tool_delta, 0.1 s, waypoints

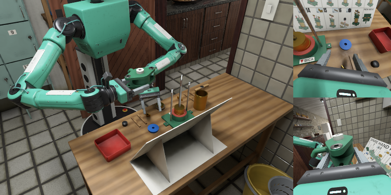R -39 445 719, 83 0 55, 55 1 -83, 76. L 8 703 846, 16 67 -72, -98 0 -21, 74. Base. Camera 768, -2 59 81, 100 3 0

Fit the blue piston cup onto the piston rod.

R502500501500501500484 L516511533497501503500 B500500500
